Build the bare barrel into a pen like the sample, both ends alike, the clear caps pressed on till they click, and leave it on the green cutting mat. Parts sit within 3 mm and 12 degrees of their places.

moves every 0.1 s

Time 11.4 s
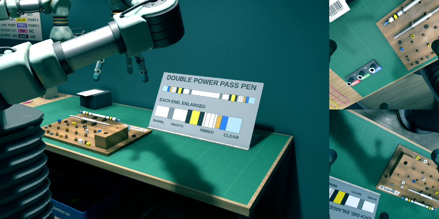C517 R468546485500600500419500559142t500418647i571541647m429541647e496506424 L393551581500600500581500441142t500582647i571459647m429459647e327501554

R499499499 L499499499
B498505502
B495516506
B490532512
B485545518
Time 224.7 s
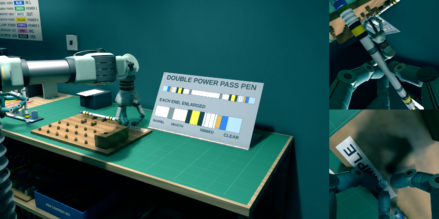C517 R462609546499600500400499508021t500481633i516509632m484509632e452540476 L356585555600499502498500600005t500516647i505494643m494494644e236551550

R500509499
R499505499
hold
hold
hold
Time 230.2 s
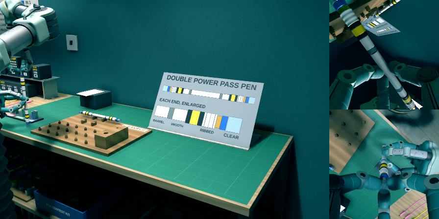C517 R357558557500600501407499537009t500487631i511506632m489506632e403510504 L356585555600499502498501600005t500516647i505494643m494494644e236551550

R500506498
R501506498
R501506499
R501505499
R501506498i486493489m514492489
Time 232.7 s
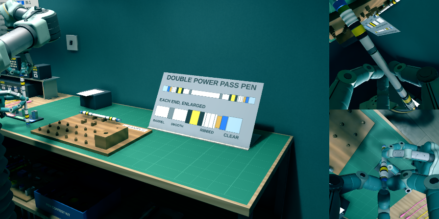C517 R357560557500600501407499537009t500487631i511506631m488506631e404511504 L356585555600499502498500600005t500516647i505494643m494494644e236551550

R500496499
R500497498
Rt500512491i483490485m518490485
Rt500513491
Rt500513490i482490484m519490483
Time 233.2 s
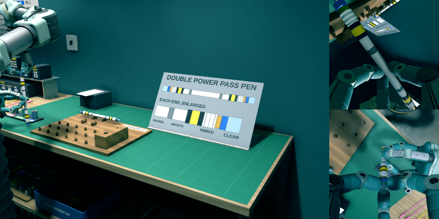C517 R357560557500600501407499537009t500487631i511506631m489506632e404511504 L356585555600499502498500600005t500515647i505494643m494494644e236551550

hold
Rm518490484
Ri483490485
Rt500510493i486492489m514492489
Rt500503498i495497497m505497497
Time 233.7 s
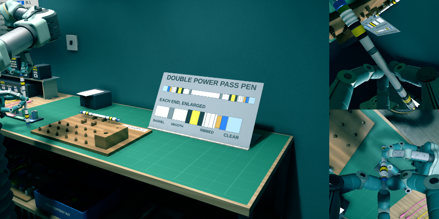C517 R357560557500600501407499537009t500487631i511506632m489506632e404511504 L356585555600499502498500600005t500515647i505494643m494494644e236551550

R500499498t500499500i501500500m499500500
R501498498t500498500i502501500m498501500
R501497498t500497500i503502500m497502500
R501488498t500496500i504502500m497502500
R504479496t500495500i504503500m496503500
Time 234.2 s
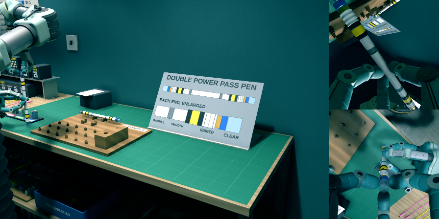C517 R357558557500600501407499537017t500483632i514508632m485508632e404510504 L356585555600499502498500600005t500516647i505494643m494494644e236551550

R517476487m497502500e514489492
R532479476t500498501
R545483466 L500498498
R551486462i501500501 L501495498
R552485460 L501493498
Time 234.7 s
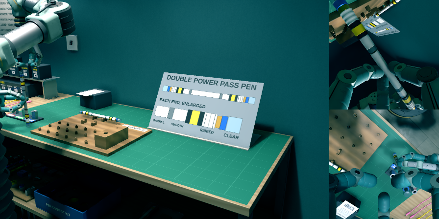C517 R372550546500600501407499537023t500480633i517510632m483510632e418506497 L356585555600500502498501600005t500516647i505494643m494494643e236551550

R551483460 L500492498
R550481460
R550480460 L500496499
R550480460
R550482461 L501498499
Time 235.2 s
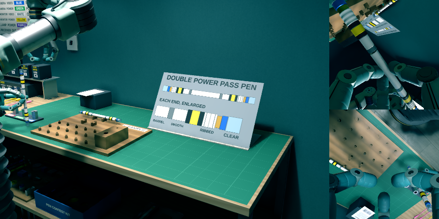C517 R392543531500600501407499537023t500480633i517510633m483510632e438502482 L356584555600500502498501600005t500516647i505494643m494494643e235550550

R550490462
R546500464
R534511472
R521518482
R509516492
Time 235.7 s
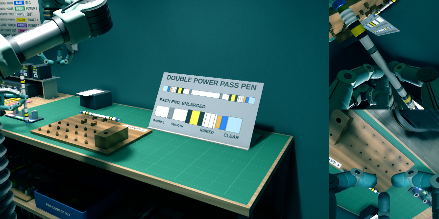C517 R408545519500600501407499537023t500480633i517510633m483510632e451503467 L356583555600500502498501600005t500516647i505494643m494494643e235550550

hold
hold
hold
hold
L501490499498497504500
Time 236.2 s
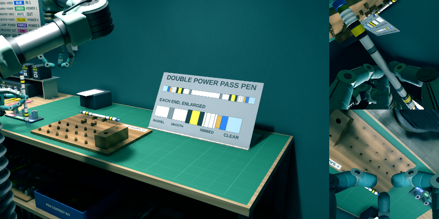C517 R408547519500600501407499537023t500480633i517510633m483510632e452505466 L356583555600500502498501600005t500516647i505494643m494494643e235550550

L502482499496495508500
L502481499494493511500e494485498
L502487497494494512500
L504494497493494512500
L505498498492493513500
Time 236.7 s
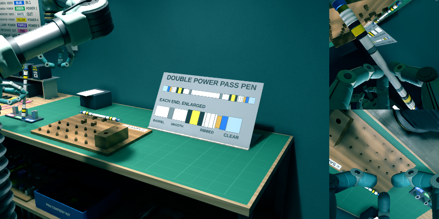C517 R408547519500600501407500537023t500480633i517510633m483510632e452505466 L357579556598515511488508599005t500516647i505494643m494494643e233544549

L506500500492492515500
L506501501491491517500
L507502503490491518500e530454516
L508504504490490519500e536456515
L509505505489489520500e539456514
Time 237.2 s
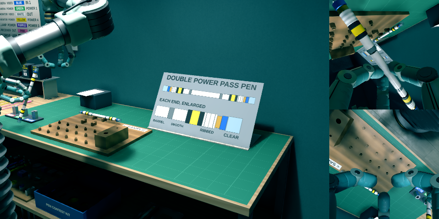C517 R408547519500600501407500537023t500480633i517510633m483510632e452505467 L360581557590539519473517595005t500516647i505494643m494494643e243528555

L510506505489489520500e543455513
L511507505489489520500e547456511
L512508505490489519500e551458508
L512510505490489519500e551460506
L512510506490489519500e554462502
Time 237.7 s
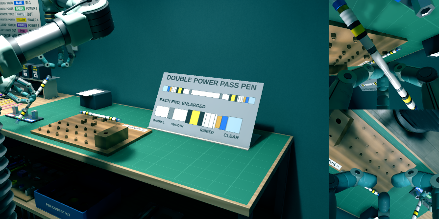C517 R408547519500600501407500537023t500480633i517510633m483510632e452505467 L364585560573565523454521586005t500516647i505494643m494494643e261510559

L512511506489489519500e556463499
L513512506489489519500e559465496
L513513506489490519500e561467493
L512515506489490519500e562471490
L512516506489489519500e563477488
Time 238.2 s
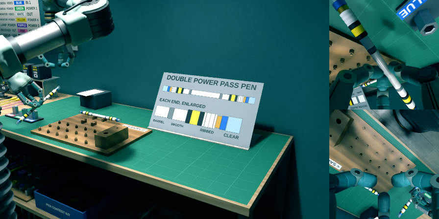C517 R408547519500600501407499537023t500480633i517510633m483510632e452505466 L368592563549585520436519575005t500516647i505494643m494494643e284496558

L511518506490489519500e560487489
L511519506490489519500e554499493
L510521505490489519500e545514500
L509521504489489519500e537525505
L507521502489490518500e531533508
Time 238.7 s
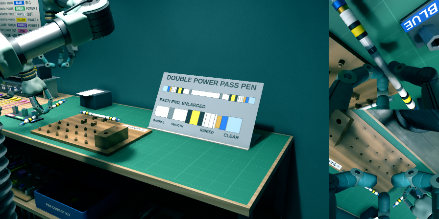C517 R408547519500600501407499537023t500480633i517510633m483510632e452505466 L372601566521597512422509562005t500516647i505494643m494494643e305496556

L506521501489490517500e527537509
L504519500491491515500e523537508
L503517500492492514500e521536507
L500514501494495510500e512530506
L497511502e505524506
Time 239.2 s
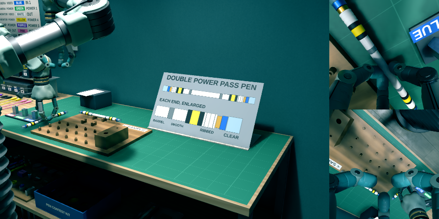C517 R408547519500600501407499537023t500480633i517510633m483510632e452505466 L373609566501600501415500552005t500516647i505494643m494494643e314509559

L495508502e497518506
L496505501e495516506
L498503500
L499501499
hold
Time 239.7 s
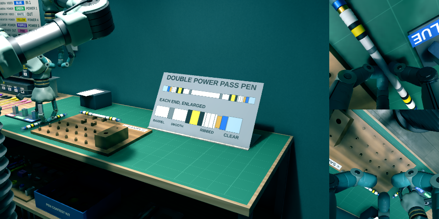C517 R408547519500600501407499537023t500480633i517510633m483510632e452505466 L372611567500600500414500552005t500515647i505494643m494494643e312514560

hold
Lt500488494i491507494m509507494
Lt500498499i498501499m502501499
Lt500501500i501500500m499500500
Lt500503500i502499500m498499500
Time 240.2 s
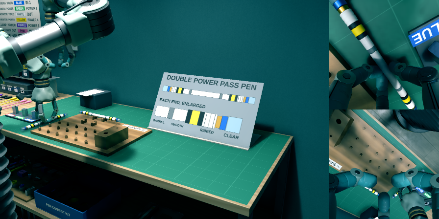C517 R408547519500600501407499537023t500480633i517510633m483510632e452505466 L372611567500600500414500552009t500517647i506492644m493492644e312514560

Lt500504500i503499500m497499500
Lt500507500i507497500m493498500
Lt500509500i513496501m488496501
Lt500509500i512497502m489496502
Lt500508500i508498502
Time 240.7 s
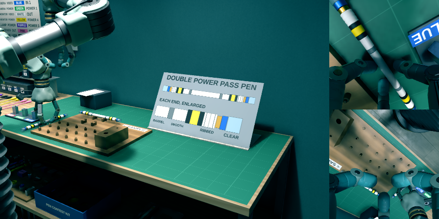C517 R408547519500600501407499537023t500480633i517510633m483510632e452505466 L372611567500600501414500552030t500525646i518489645m482488645e312514560

Lt500505501m497499502
Li502500501m498500501
Lt500498499i497502499m503502499
Lt500490497i490506495m510507495
Lt500485494i483510491m517510491
L499497499i486508493m514508493
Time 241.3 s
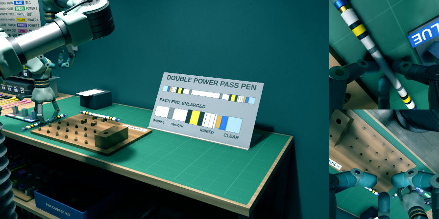C517 R408547519500600501407499537023t500480633i517510633m483510632e452505466 L372611567500600500414500552015t500520644i511493642m489493642e312514561

L499494499t500504503i509495505m491495505
L499488498t500508504i516492507m484492507e496503502
L500479499t500509505e491502503
L500470499t500503502i506497502m494497502e488499503
L500459500e488492501
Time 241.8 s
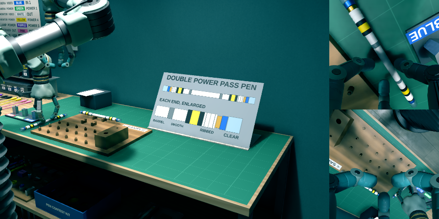C517 R408547519500600501407499537023t500480633i517510633m483510632e452505466 L372606567500600500414500552035t500526647i522488647m479488647e310514561

L499452499t500498499e491481497
L499447499
L499449498
L500455499
L500465499
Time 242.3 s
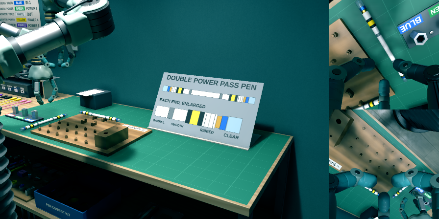C517 R408547519500600501407499537023t500480633i517510633m483510632e452505466 L372586567500600501414500552032t500524646i521488647m479488647e305504559

L500478499
hold
L499497499
hold
hold
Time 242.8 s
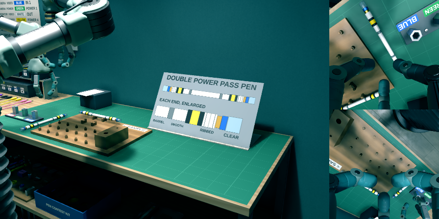C517 R408547519500600501407499537023t500480633i517510633m483510632e452505466 L372581567500600501414500552032t500524646i521488647m479488647e305501558

hold
hold
L498499499
L498499500
hold
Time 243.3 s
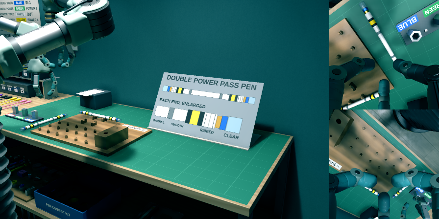C517 R408547519500600501407499537023t500480633i517510633m483510632e452505466 L372581567500600500414500552032t500524646i521488647m479488647e305501558

hold
hold
hold
hold
hold
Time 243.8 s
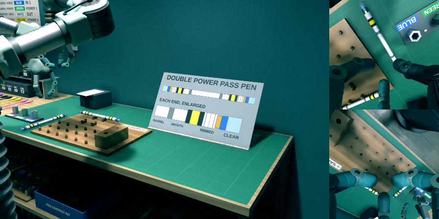C517 R408547519500600501407499537023t500480633i517510633m483510632e452505466 L372581567500600500414500552032t500524646i521488647m479488647e305501558

hold
hold
hold
hold
hold
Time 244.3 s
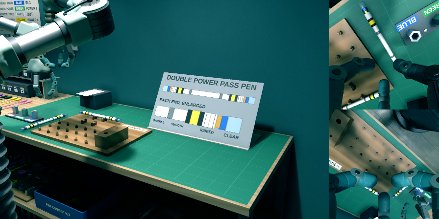C517 R408547519500600501407499537023t500480633i517510633m483510632e452505466 L372581567500600500414500552032t500524646i521488647m479488647e305501558

done
